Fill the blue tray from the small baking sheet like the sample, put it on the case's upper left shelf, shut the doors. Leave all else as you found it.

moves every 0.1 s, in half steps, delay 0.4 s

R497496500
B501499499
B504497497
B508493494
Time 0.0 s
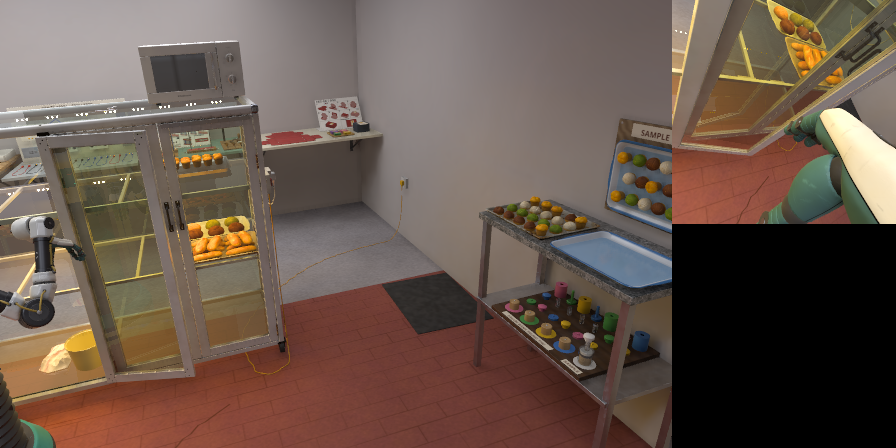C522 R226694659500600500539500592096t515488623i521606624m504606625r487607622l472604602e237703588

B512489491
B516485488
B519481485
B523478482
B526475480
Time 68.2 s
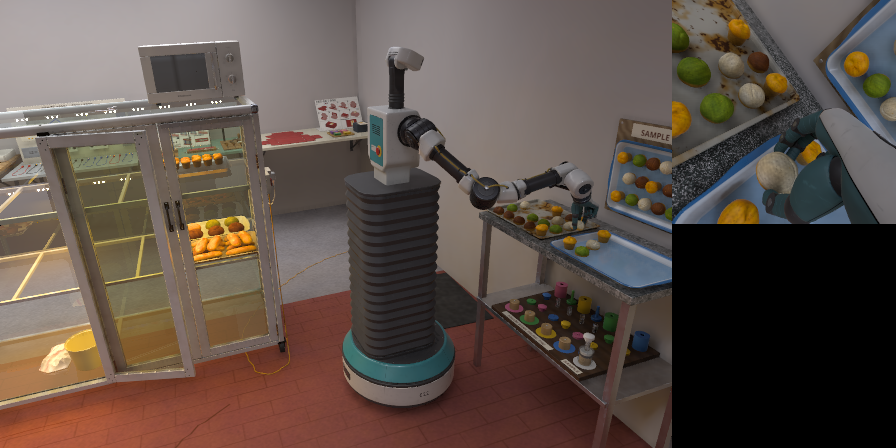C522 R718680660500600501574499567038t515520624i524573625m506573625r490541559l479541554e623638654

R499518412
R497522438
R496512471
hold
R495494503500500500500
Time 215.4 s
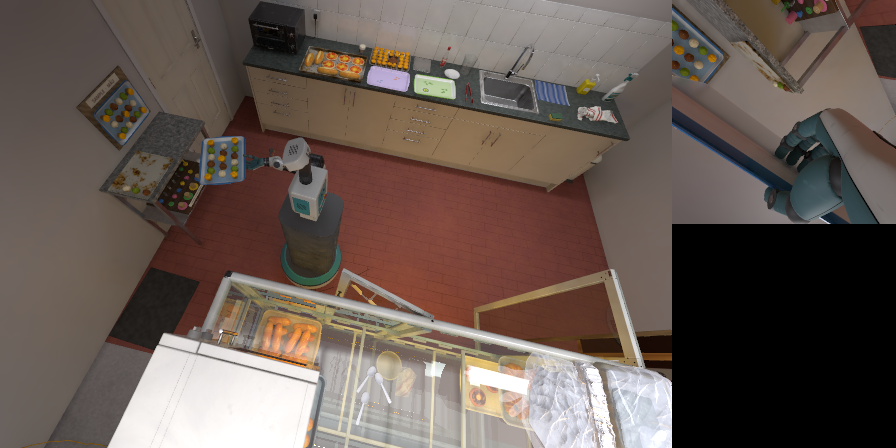C563 R369848540427434484434575492031t514523624i521568625m504570625r487566621l472565609e500874525

B434479527
B434479526
B435479526
B435479526
B436480526
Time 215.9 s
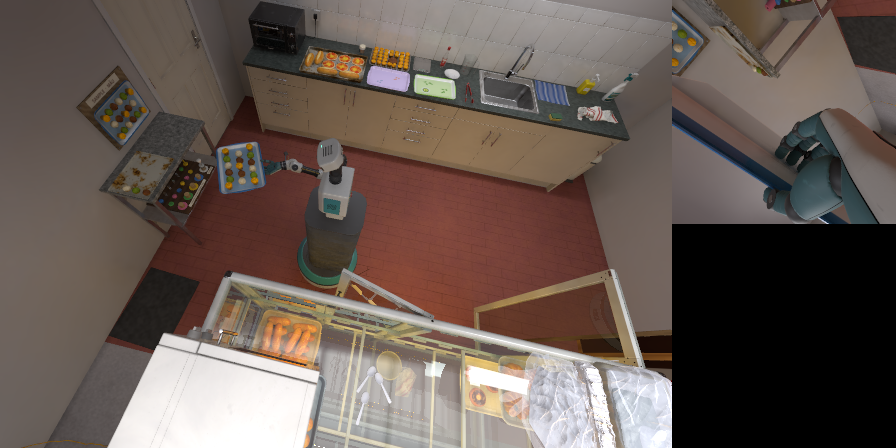C563 R401848530429434476436575484032t515522624i521568625m503570625r487565621l472565609e530874529

B437480525
B439480525
B441481524
B441481524
B443482523
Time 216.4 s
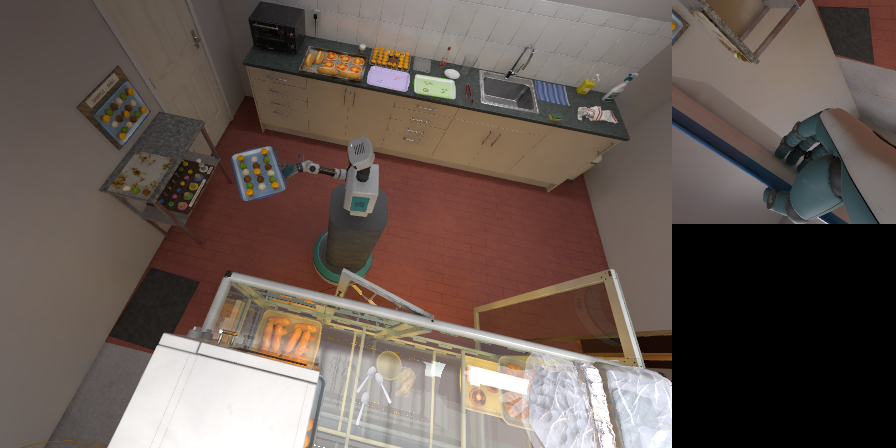C563 R427848524431434470437575479032t515522624i521568625m503570625r487565621l472565609e559874535

B445483522
B447484521
B449484521
B451484520
B452485519
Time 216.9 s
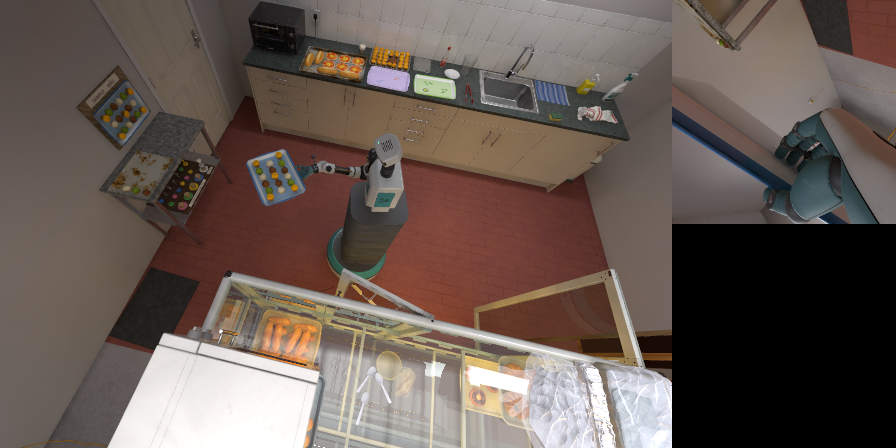C563 R456848521435434464439575473032t515522625i521568625m503570625r487565621l472565609e583874543

B455486518
B456486518
B459487517
Rt500523494m501490497r500497500 B462488515
B464489514
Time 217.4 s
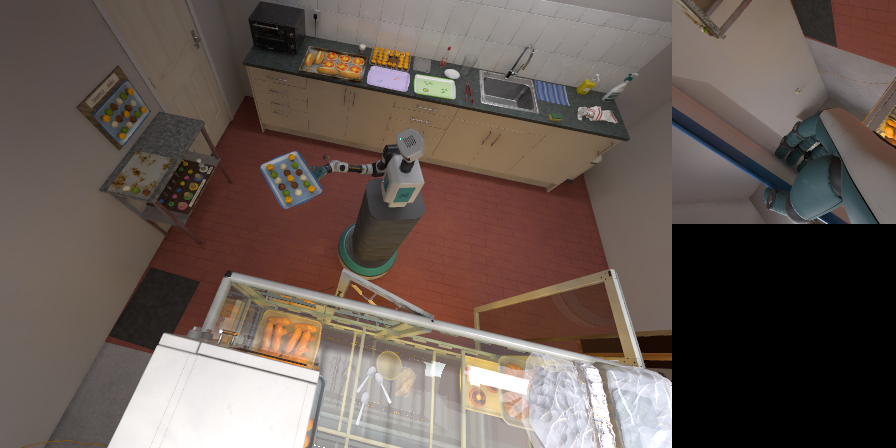C563 R476848520437434459441575469032t515522625i521568625m503570625r487565621l472565609e603874552

B465490514
B468490513
B471491511
B474492510
B477493510
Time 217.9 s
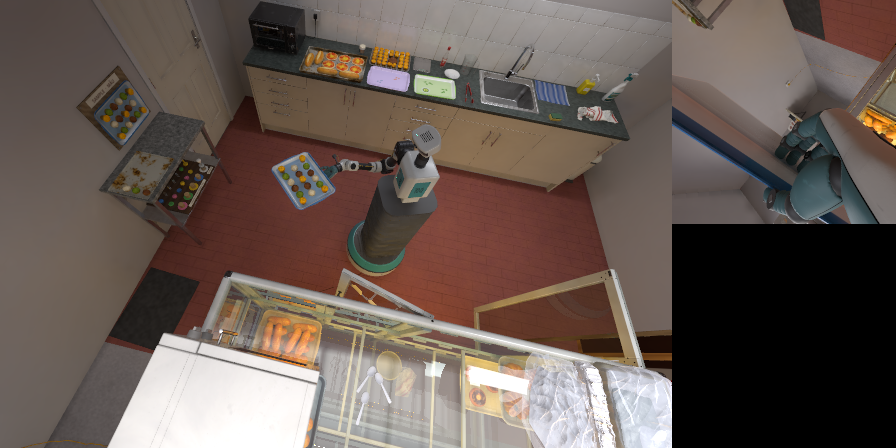C563 R495848521440434455444575465032t515523624i521569625m504570625r487566622l472565609e619874559

B479494509
B482495507
B485495506
B488496505
B491497504
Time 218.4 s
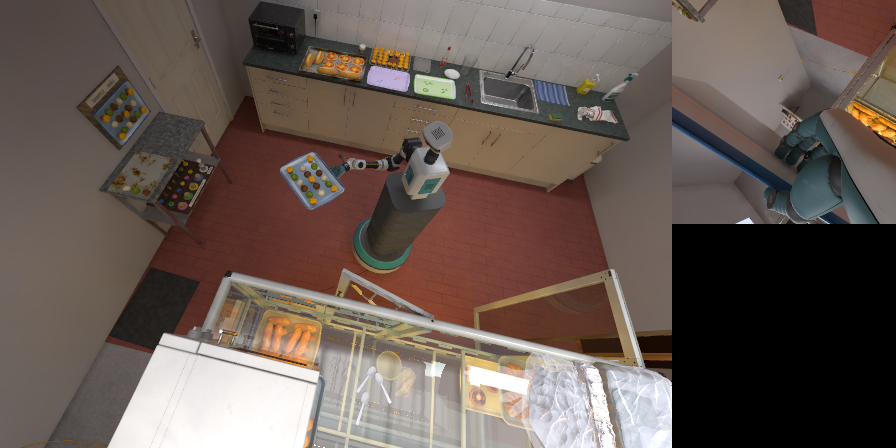C563 R507848521442434453445575463032t515523624i521569625m504570625r487566622l472565609e629874565

B494498502
Rt501522494r500495499 B497499501
B498501502
B496504505
B492508509
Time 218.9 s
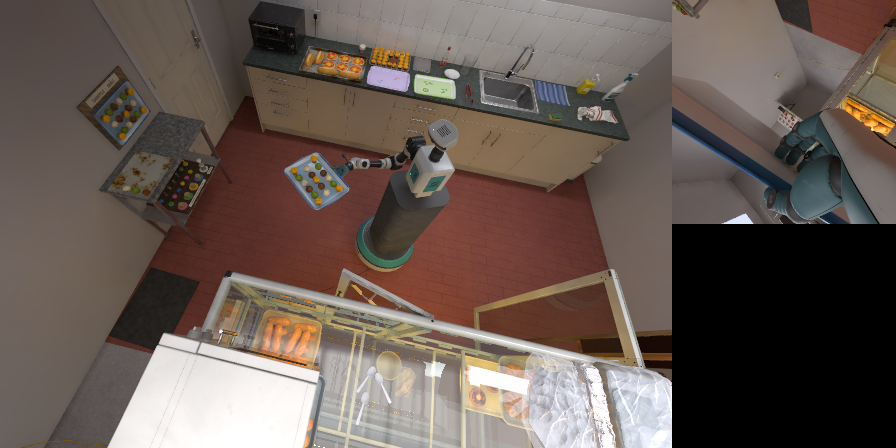C563 R512848522442434452445575462032t515523624i521569625m504570625r487566622l472565609e633874568

B488512515
B483516521
B479520527
B475524531
B471528536
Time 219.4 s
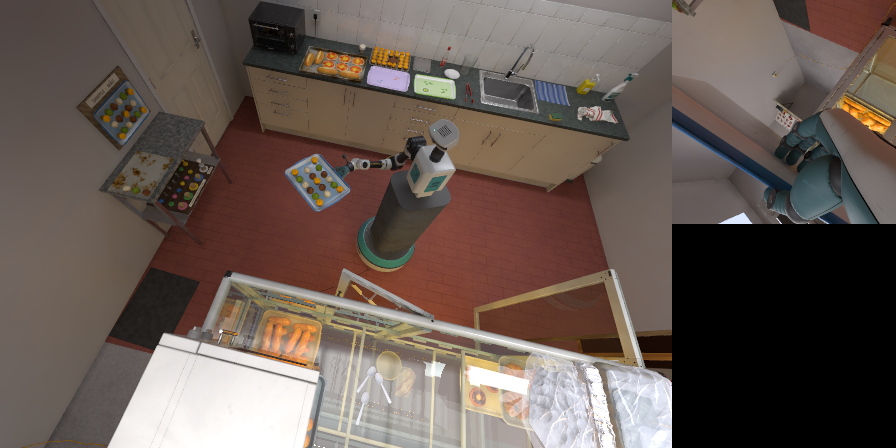C563 R514848518443434451446575461032t515522624i521569625m504570625r487566622l472565609e635874564

B467531540
B464533544
B461536548
B459538551
B456540553
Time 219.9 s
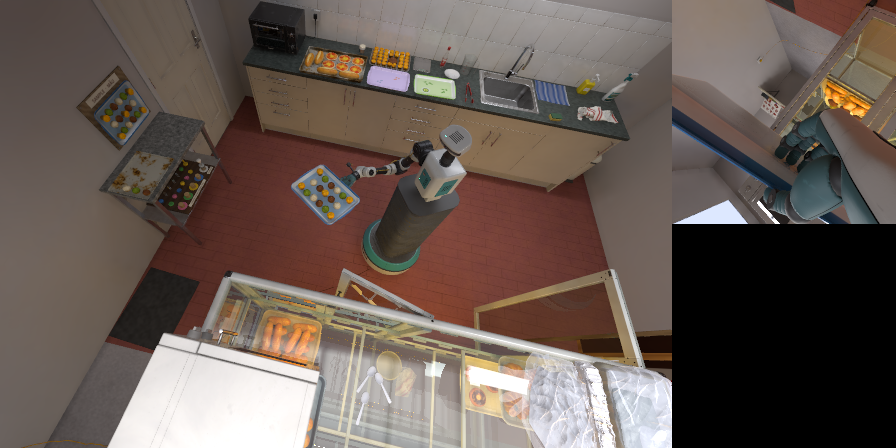C563 R528848493449434445451575455032t515522624i521569625m504570625r487566622l472565609e644874552

B455541554
B453542557
B453543558
B452543558
B453542557
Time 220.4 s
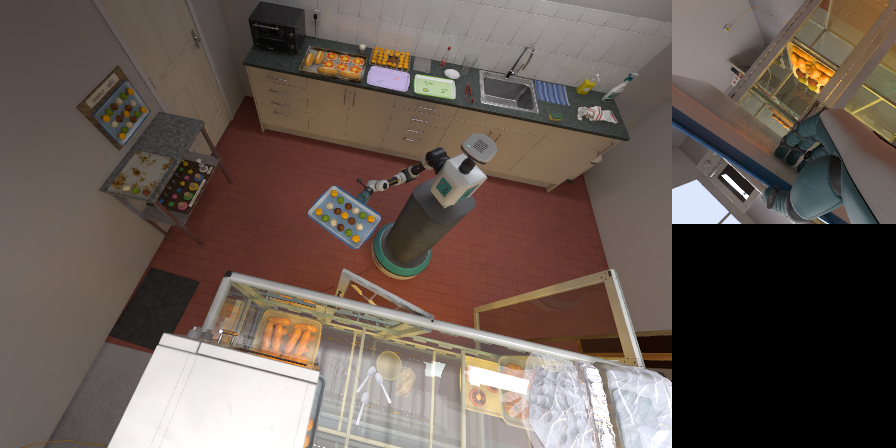C563 R557848456460434437460575447032t515523624i521569625m504570625r487566622l472565609e660874535

B453543557
B455541555
B455541555
B458538552
R504490500495500502500 B460537549
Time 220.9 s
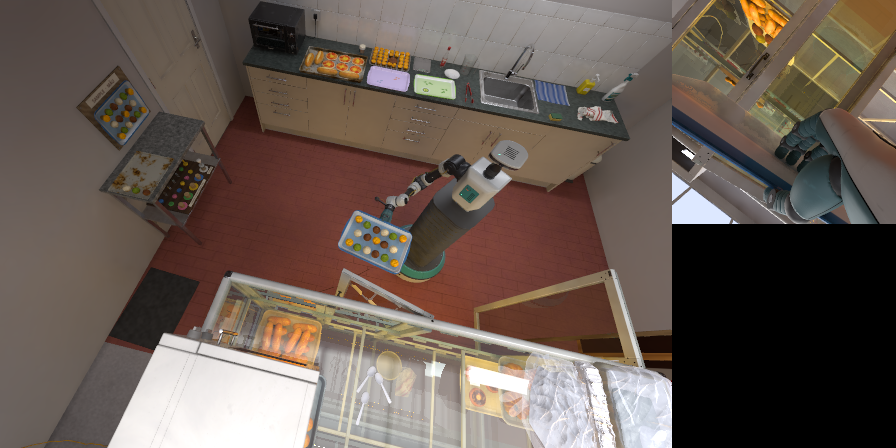C563 R598848420475434430472575440032t515522625i521569625m504570625r487566622l472565609e681874520

B463535545
B466532542
B469529538
B473525533
B477522529
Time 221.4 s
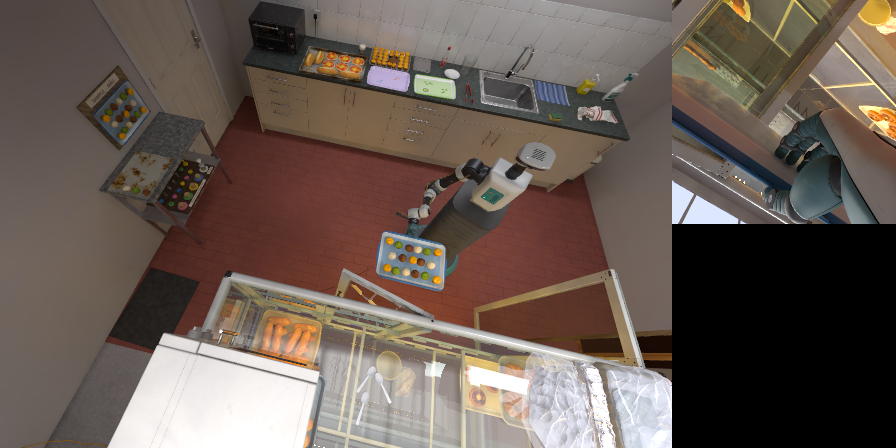C563 R641848396489434426484575436032t515522624i521569625m504570625r487565622l472565609e703874510

B482518523
B486514518
B490510512
R502492496 B494505507
hold
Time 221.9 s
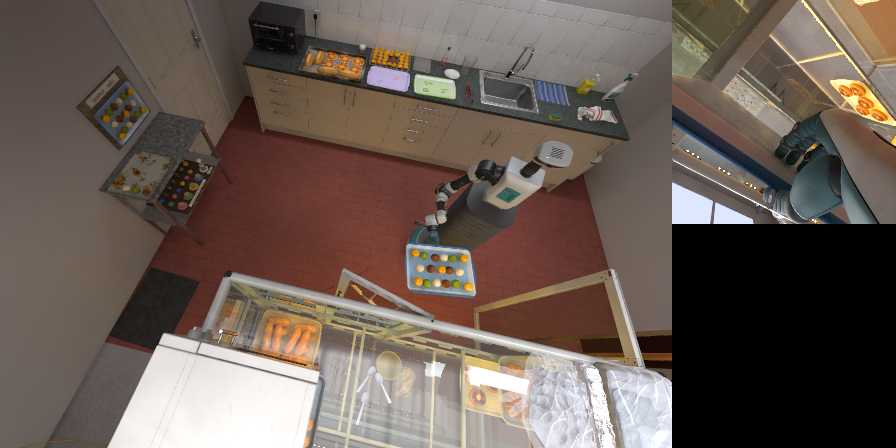C563 R672848386498434425493575434032t515522624i521569625m504570625r487565622l472565609e717874507

hold
hold
hold
hold
hold
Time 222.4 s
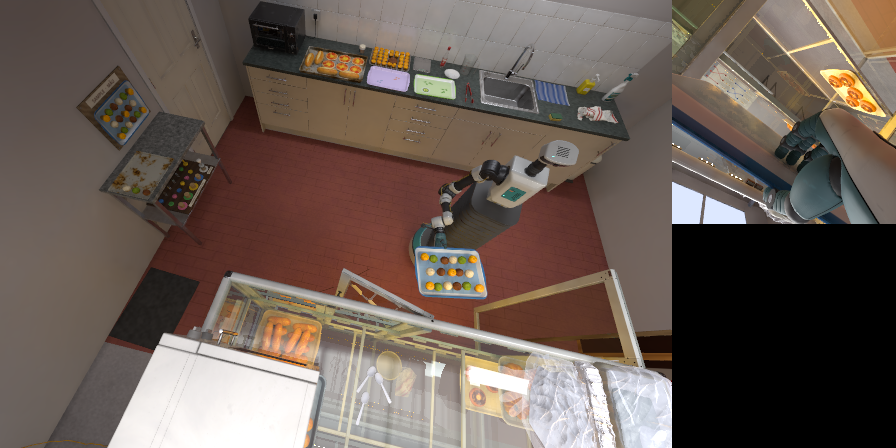C563 R679848384501434425495575434032t515522624i521569625m504570625r487565622l472565609e720874506

hold
hold
hold
R503494499
R504496500492500499500
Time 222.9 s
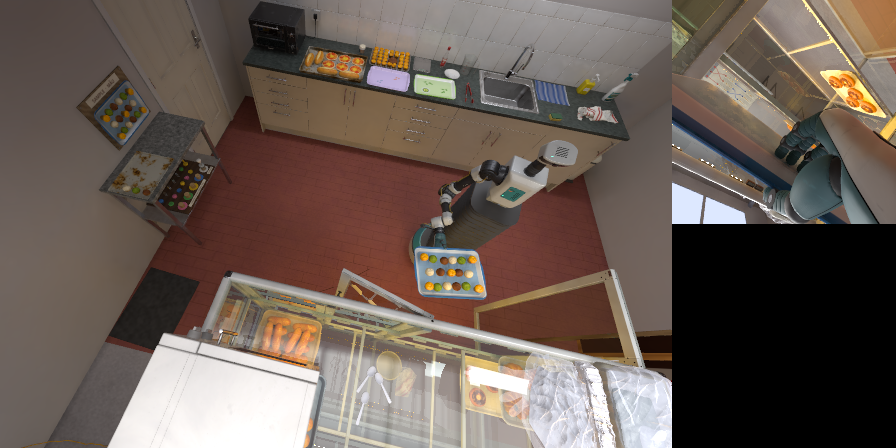C563 R679848383501434425495575434032t516522624i521569625m504570625r487565622l472565609e721874506

R504496500
R504494500490500498500
R504494500t499522494i499486496r501495498
hold
R507492499493500501500
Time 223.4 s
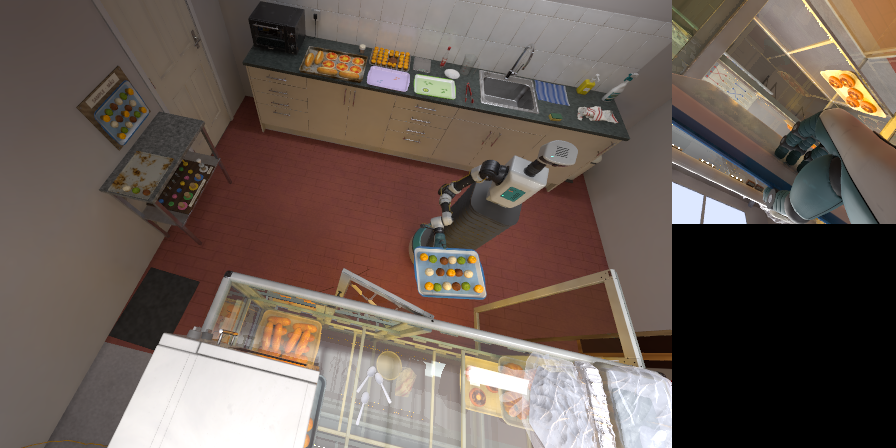C563 R679849383500433425495574433032t515522624i521569625m504570625r487565622l472565609e721874506

hold
hold
hold
hold
hold
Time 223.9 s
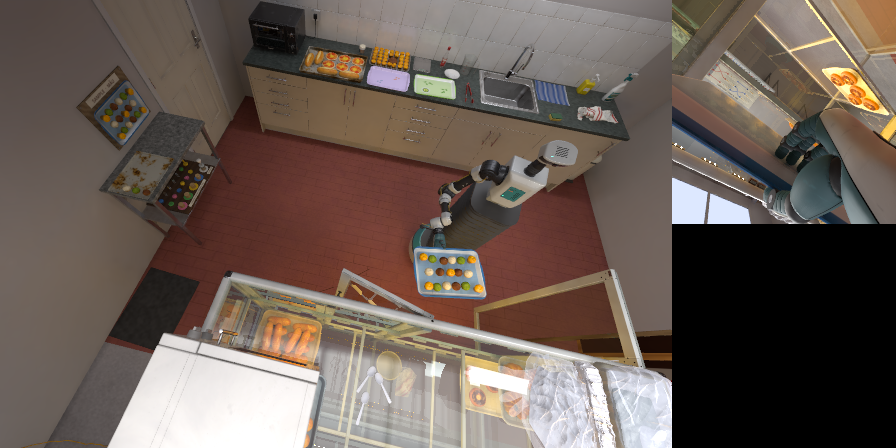C563 R679849384500432427495573432032t515522624i521569625m504570625r488565621l472565609e720874506

R505488498
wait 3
B502501500
B508505501
B517511503
R506490492 B527517504
B535521505
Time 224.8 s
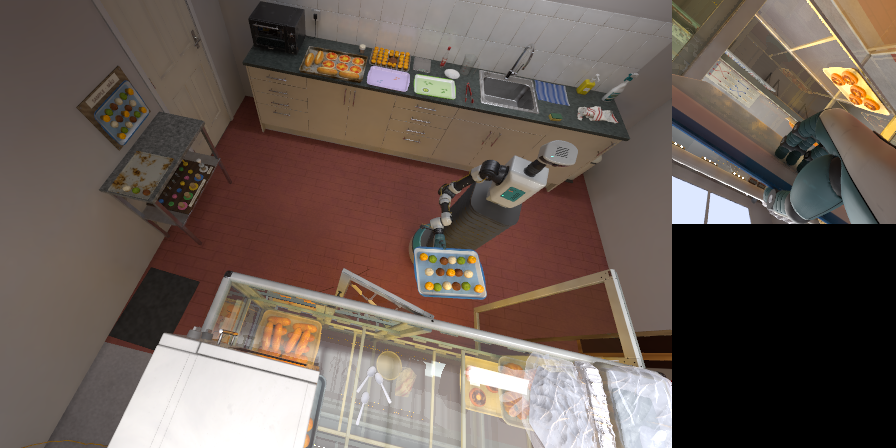C563 R679849383500432427495573432032t515522624i521569625m504570625r488565621l472565609e720874506

Rt500522494r500496499 B541525506
B545528507
B548530508
B549531508
B548530508
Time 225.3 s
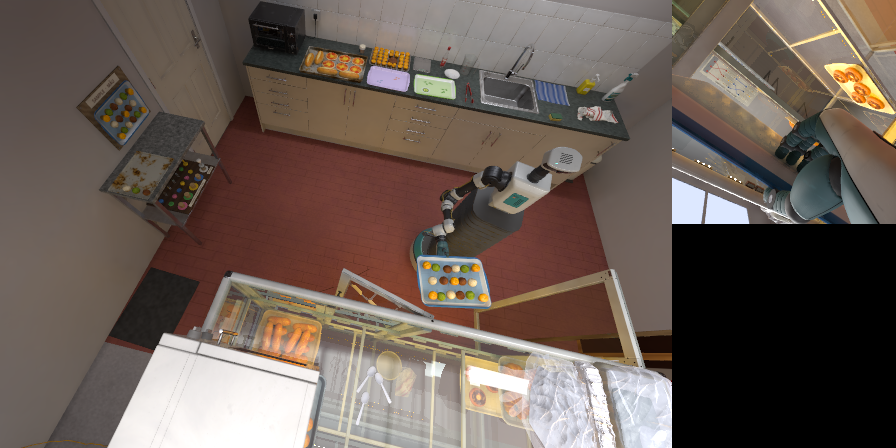C563 R682849364501432427496573432032t515522624i521569625m504570625r488565621l472565609e722874487

B545528507
B541525506
B535521505
B528517504
B519512503
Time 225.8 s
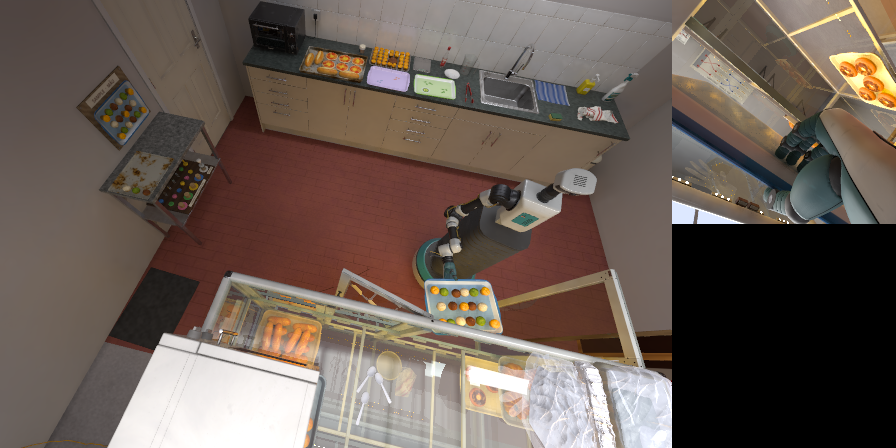C563 R688849331503432427498573432032t515522624i521569625m504570625r488565621l472565609e724874456

B510506502
hold
hold
hold
hold
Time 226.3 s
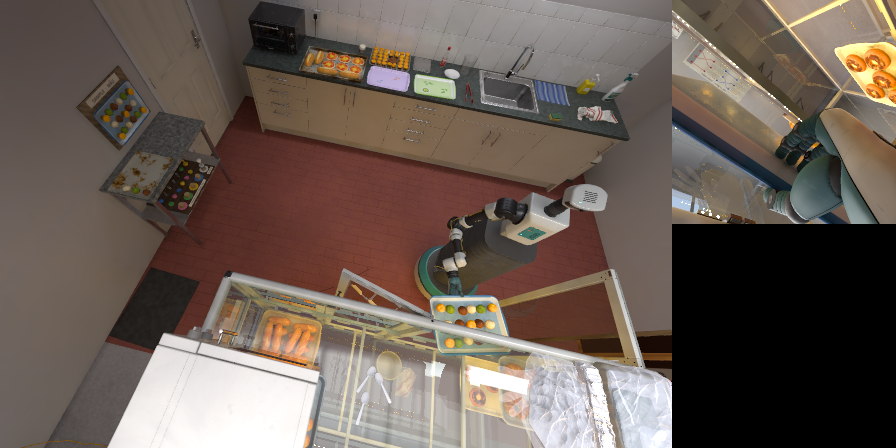C563 R691849314504432427499573432032t515522624i521569625m504570625r488565621l472565609e725873440

hold
hold
hold
hold
R502494501
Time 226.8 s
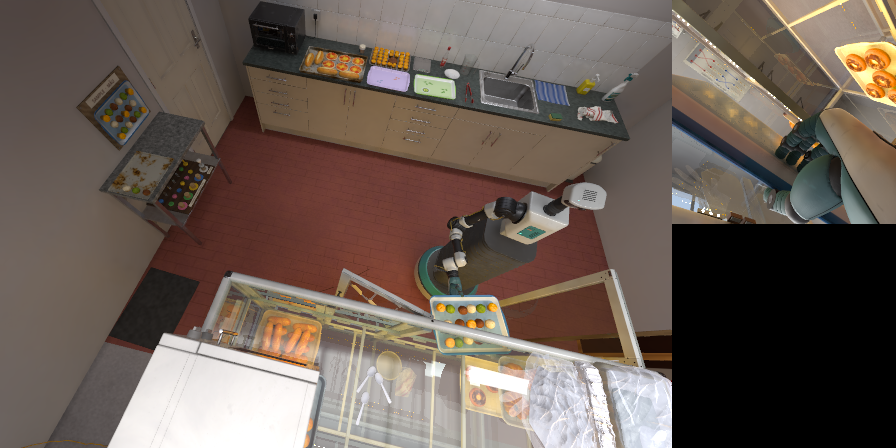C563 R691849315504432427499573432032t515522624i521569625m504570625r488565621l472565609e725874440

R500496496494504499500
R498498486494508499500
R495500476494514499500
R492506468495518498500
R488510458495522498500
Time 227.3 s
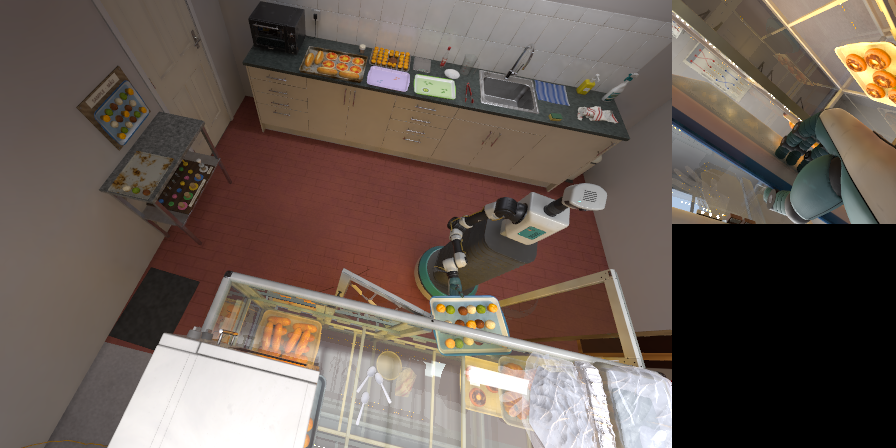C563 R690850314504432427499573432032t515522624i521569625m504570625r488565621l472565609e725874439

R485510445495522498500
R482510433494516499500
R480508423494510499500
R480506418496506500500
R481506419496506500500
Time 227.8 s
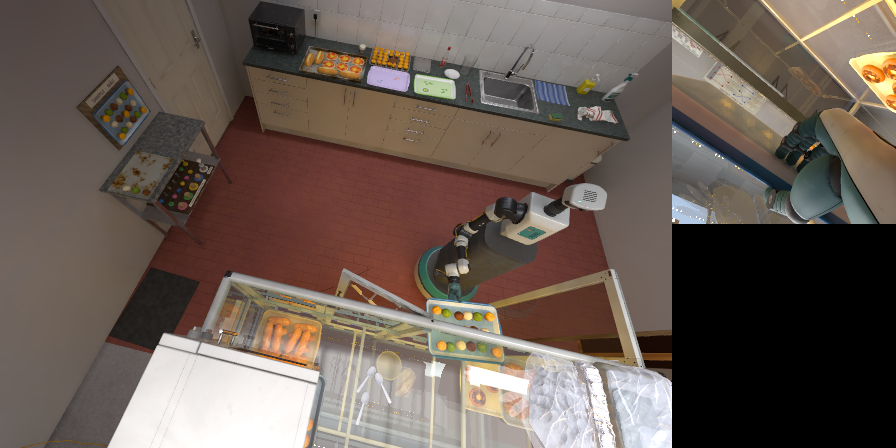C563 R686854305492432427489573433032t515522624i521569625m504570625r488565621l472565609e737878425

R483504420496506500500
R483504425
R487502437496504500500
R490504449
R495508467496502500500
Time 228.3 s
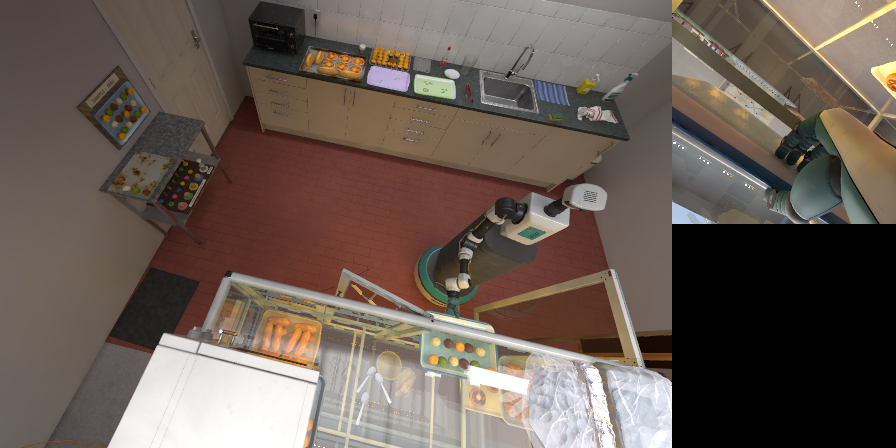C563 R680858285486432428484573434032t515522624i521569625m504570625r487565621l472565609e736873404

R497510481
R502506495
R504498500
R507494503
R506492505
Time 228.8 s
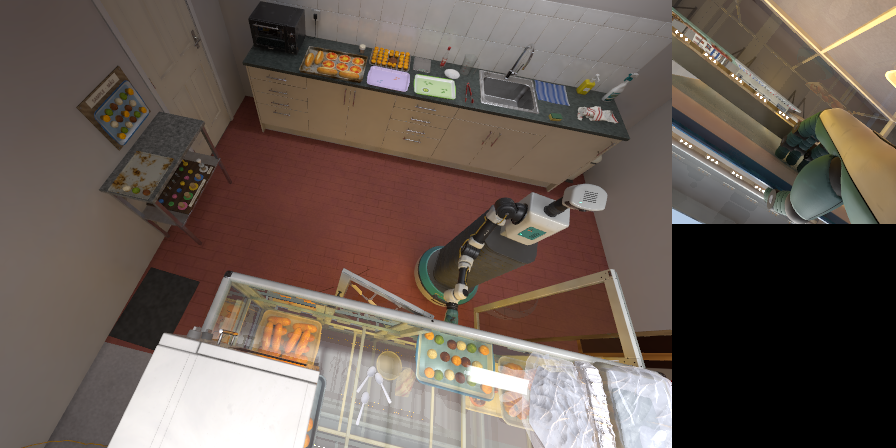C563 R677864272484432428483573434032t515522624i521569625m504570625r487566621l472565609e731867393

R506490505
Rt502523494m500491498r500496499
hold
hold
R508490506502500501500t501511498i500493499m500495499r500498500
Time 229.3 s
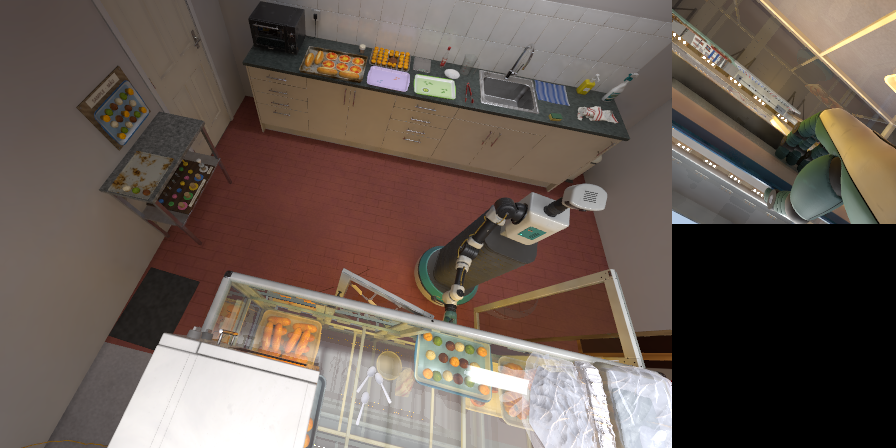C563 R677866272485432428483573434032t514522624i521568625m504570625r487566621l472565609e728866393

Rt500499500i501500500m501500500r501500500
Rt500498500i500502500m500502500r500503500l500502500
R505492504496500500500t500496500i500504500m500505500r500505500l500505500
Rt500490500i499511500m500510500r500514500l500515501
Rt500487500i500517500m500513500r500513500l499519501
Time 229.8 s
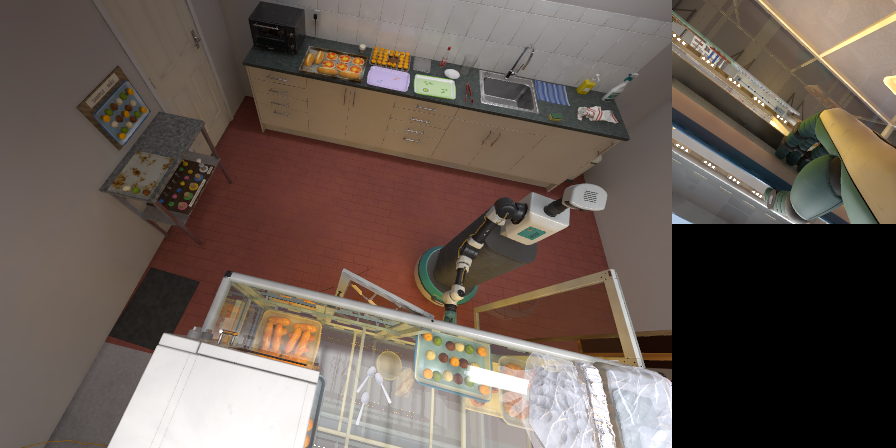C563 R677866272485433427483574436033t515522625i521569625m504570625r487566622l472565609e730867392

Rt500491500r500512500l501513500
Ri500505500r500508500l501506499
Ri500499500l501503499
Rr500502500
Rl500502500
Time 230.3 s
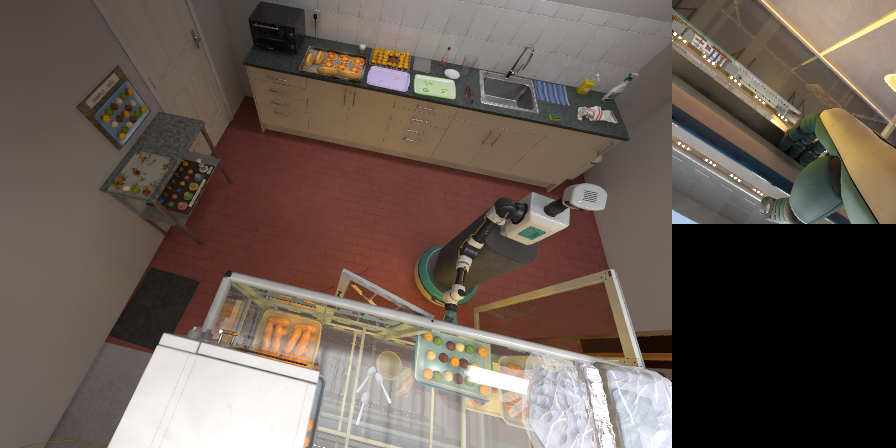C563 R677865272485432428483573434061t515509625i521586625m504584625r488581622l472584610e729867393

hold
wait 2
R506496511
R509496528
R512498536503500499500
R514500533510500498500
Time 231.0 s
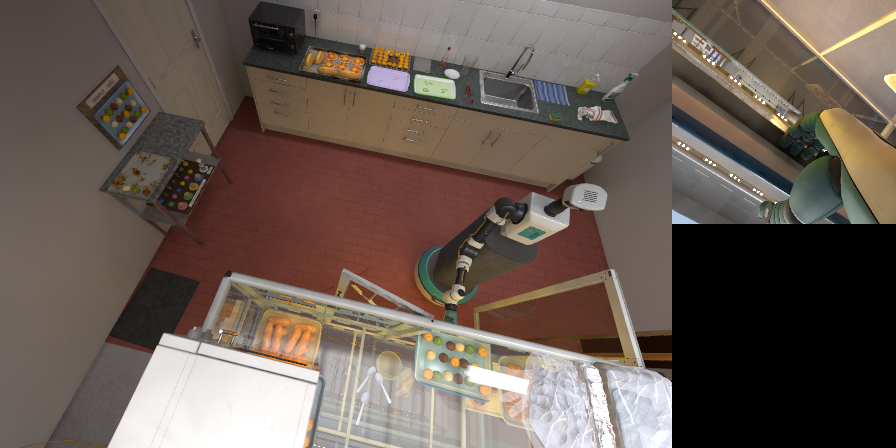C563 R677865272485432428483573434063t515508625i521585625m504585625r488586622l472588609e729867393

R513502525512500497500
R513504519518500495500
R511508514526500492500
R511510509531500490500
R509514509534500489500
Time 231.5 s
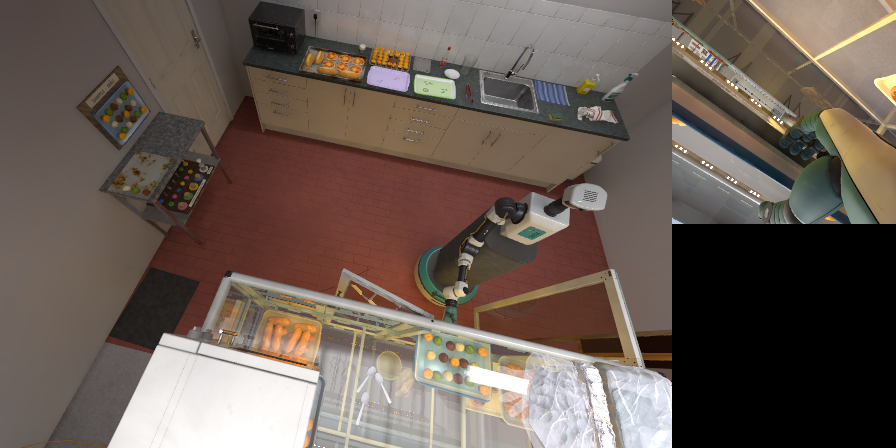C563 R679866279484436424484577438063t515508625i521585625m504585625r488586622l472588609e736871399

R507512503533500491500
R503506488520500494500
R498500475
R496500474
R496498479
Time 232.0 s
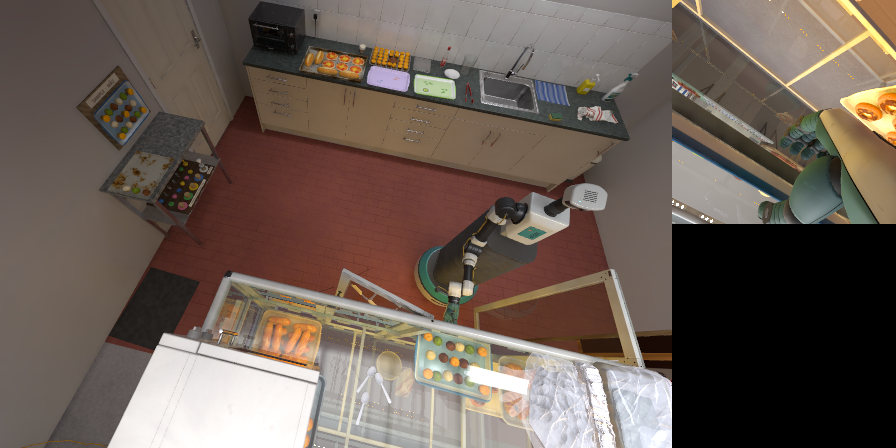C563 R681871281481461410492592462063t515508625i521585625m504585625r488586622l472588609e741872399

R499496482
R498494479
R498496475
R495494467
R495496463t501501500
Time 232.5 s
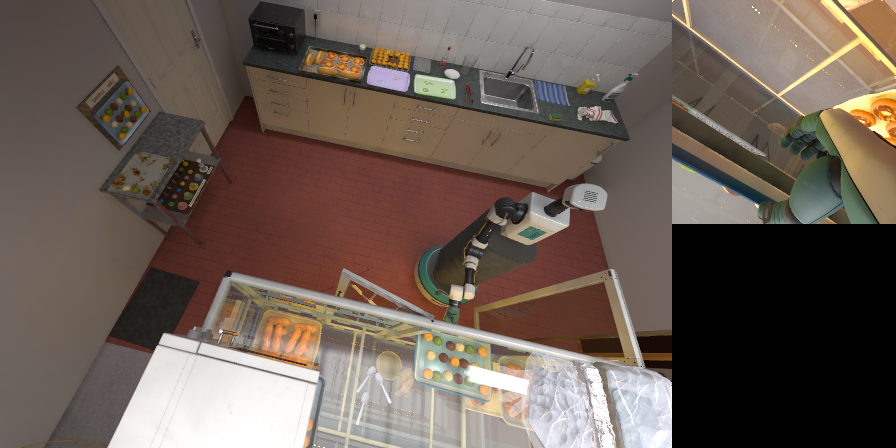C563 R680872275480462409492593463063t515508625i521585625m504585625r488586622l472588609e739869393

R495496463
R494496464
R493496466t500501500
R494496464
R495496463t500502500
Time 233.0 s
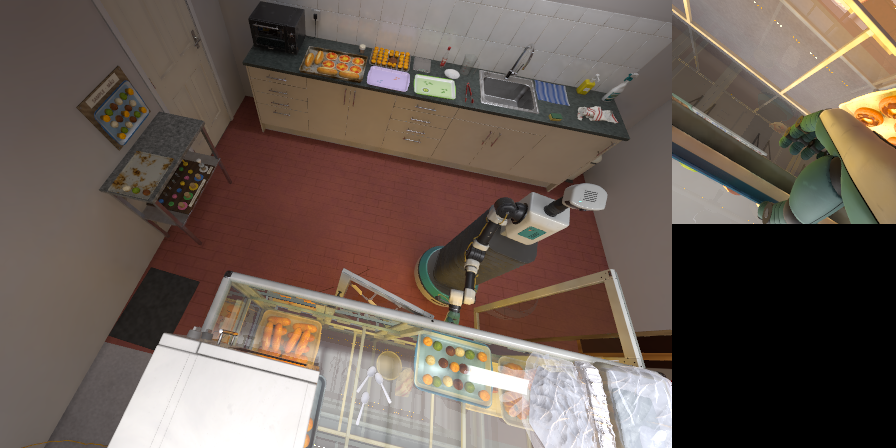C563 R678872267480462410492593463063t515508625i521585625m504585625r488586622l472588609e737865386

R495496463
R495494463t500504500
R496494470
R497496481
R501496503
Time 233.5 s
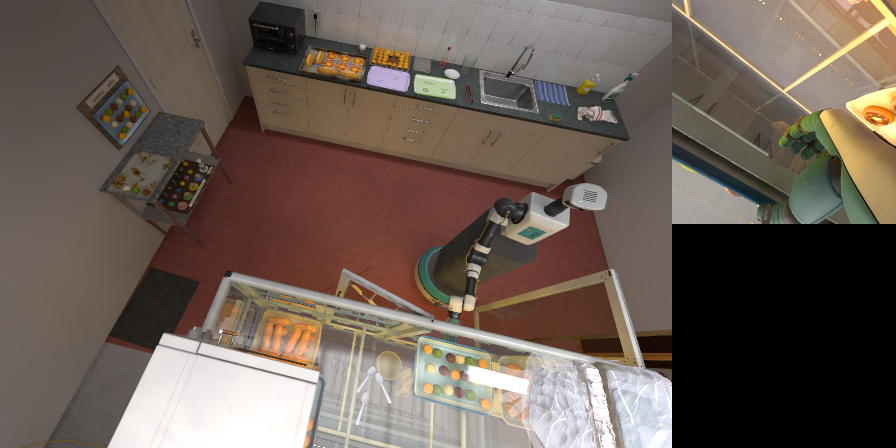C563 R676872259480462410492592463063t515507624i521585625m504585625r488586622l472588609e734857377

R506496525
R516498558
R520498582t500499500
R523496596
R523494596
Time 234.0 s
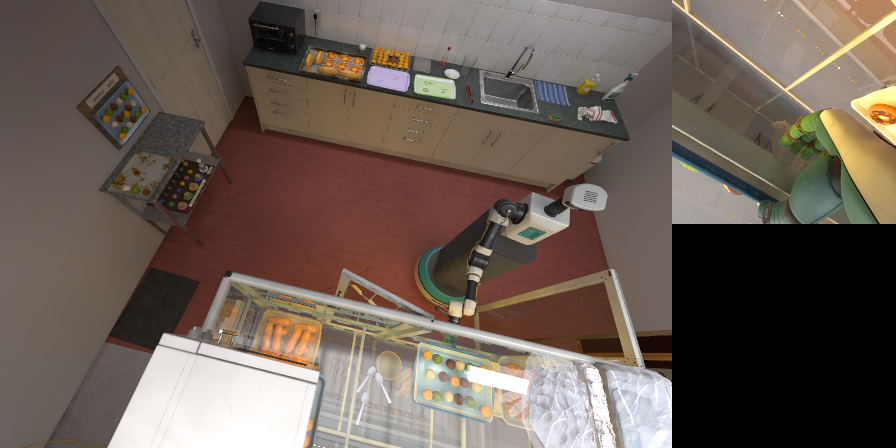C563 R676872256480462410492593463061t515510624i521585625m504585625r488586622l472588609e733855375

R524496592
R521496580
R514496548
R506496520
hold
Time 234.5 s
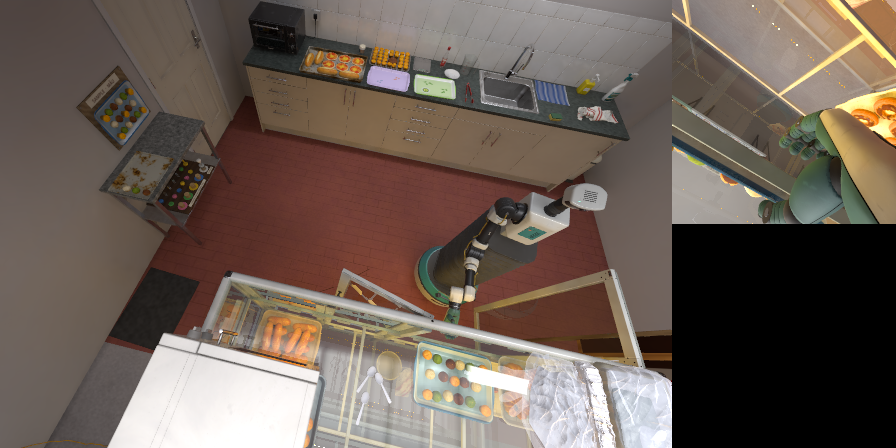C563 R680872278480463409493593464062t515509624i521585625m504585625r488586622l472588609e740871395

R503498499
hold
hold
R502496501
R500500500
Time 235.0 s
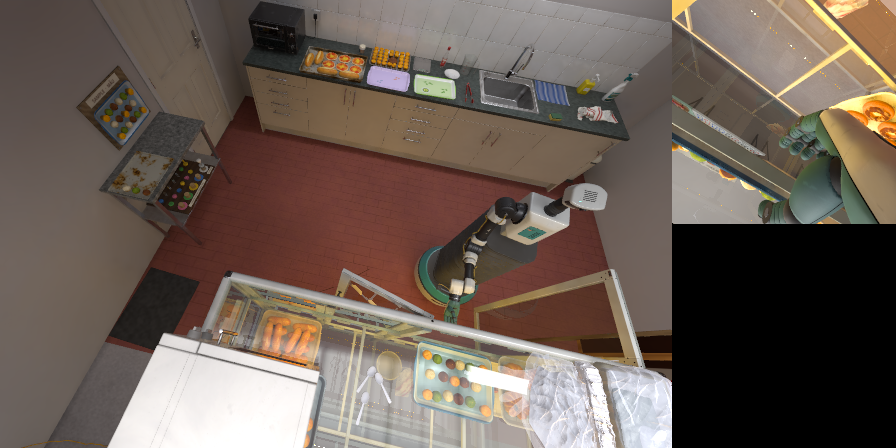C563 R682872284480463409492593463062t515509624i521585625m504585625r488586622l472588609e742873401

hold
hold
hold
hold
Rt516506501i501510499m500504501r500501500
Rt543530494i502528494m500519501r499510500l499503499
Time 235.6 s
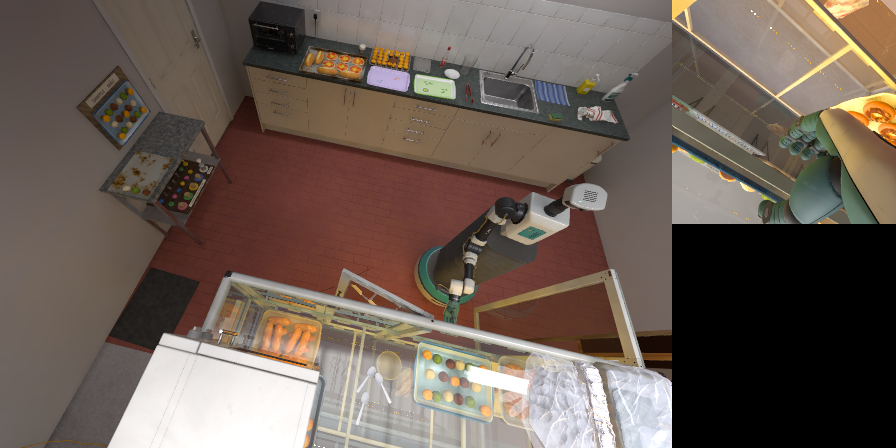C563 R681872284480462409492593463062t515509624i521585625m504585625r488586622l472588609e741873401

Rt553554478i504544482m500543495r498531495l495513494
Rt535570460i505542477m501551485r496548483l492522488
Rt500566455i503524484m501539482r496540482l490527481
Rt485543470i502510492r498521486
Rt490517487i501506494m500511490r499510491
Rt495504498i500498500m500503497r499505495l499504495
Rt500499502i498472512m500483509r500493505l500499501
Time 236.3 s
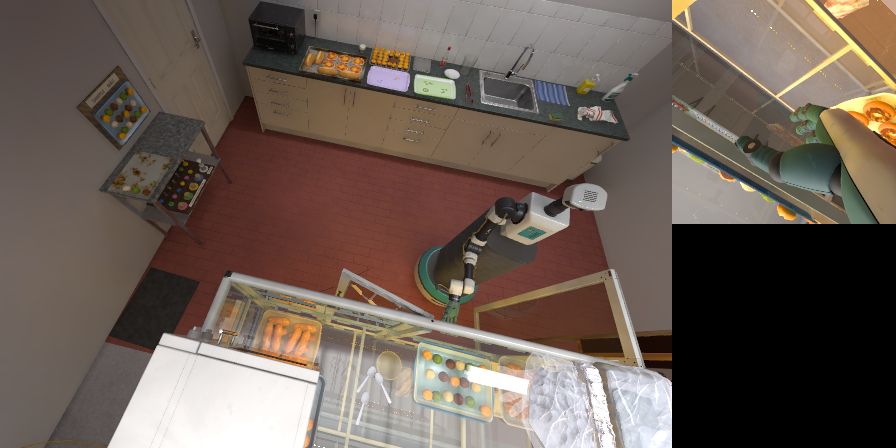C563 R681872284480462409492593463048t575572595i525635606m504636617r484628612l466606601e741873401

Rt502496504i497450510m500455514r502467515l503484509
Rt503496504i498455500m500444504r504448509l506463510
Rt503497502i499470492m500459494r503451497l506459501
Rt502497501m500480493r502472493l504471495
Rm500493496l501487496
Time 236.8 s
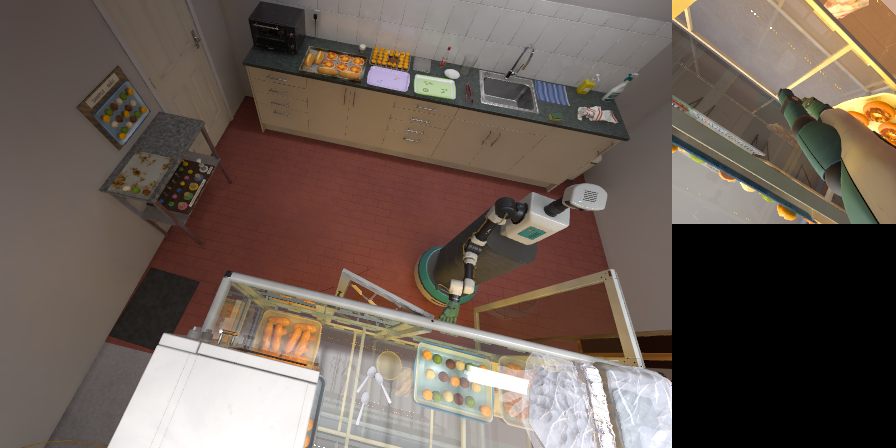C563 R681872284480462409492593463014t561601576i525621611m505637614r483636605l461619589e741873401

Rr500496498l500494498
R501492503501500503500t501500500r500498498l500496498
R490474507506498511500
R477450512510494522500
R461424520517490536500
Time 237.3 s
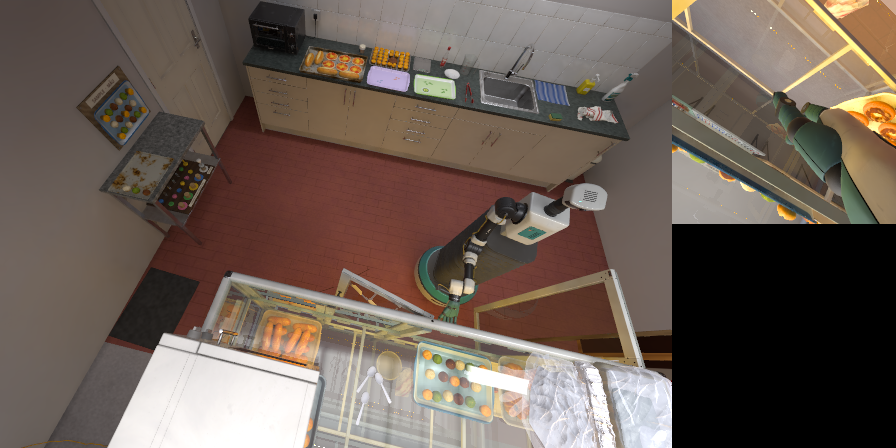C563 R681872284480462409492593463000t564596579i523581605m505584611r487580608l468572593e741873401

R451408526523486546500
R444392536528486554500
R443382544533484559500
R449378554536484562500
R455378561537486565500
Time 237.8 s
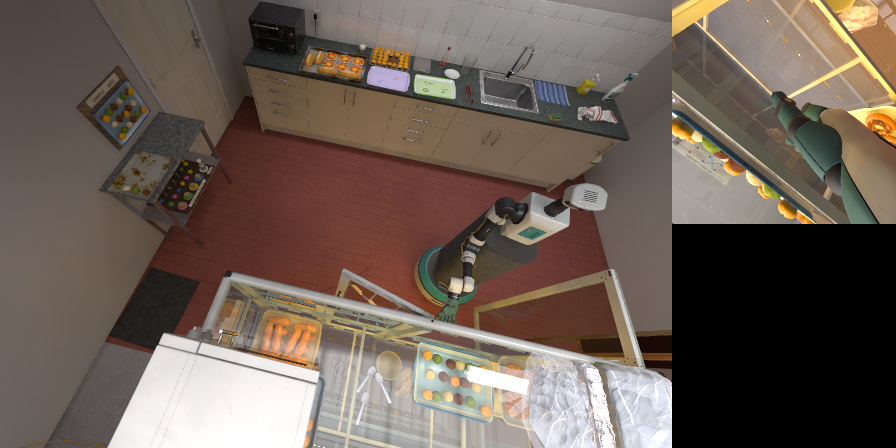C563 R676862287491468406477593471000t565596579i523581605m505584611r487578606l468568591e733872402

R463382567539486566500
R469382569539486566500
R475388570540486566500
R480396570540484566500
R486402566540482566500
